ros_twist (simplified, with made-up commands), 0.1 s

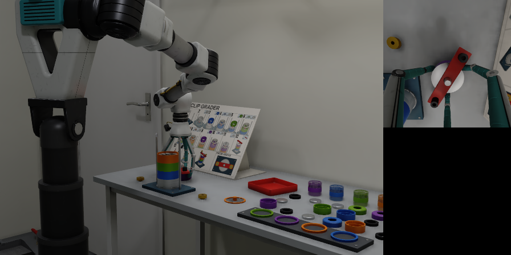R 645 -33 824, 0 -1 -100, 65 -76 0, 74, tips 0 -43 199, 38 22 199, -37 22 199. Base. Camera -1041 -951 1283, 88 45 -14, 46 -89 -1

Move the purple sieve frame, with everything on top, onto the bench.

twist: {linear: {x: 0.000, y: 0.000, z: 0.000}, angular: {x: 0.00, y: 0.00, z: 0.09}}
gripper: {position: 0.059}
thumb: {thumb_x: 0.000, thumb_y: -0.070, thumb_z: 0.010}
index: {index_x: 0.110, index_y: 0.070, index_z: 0.020}
middle: {middle_x: -0.100, middle_y: 0.060, middle_z: 0.020}
cmd_vel: {linear: {x: 0.000, y: 0.000}, angular: {z: 0.00}}
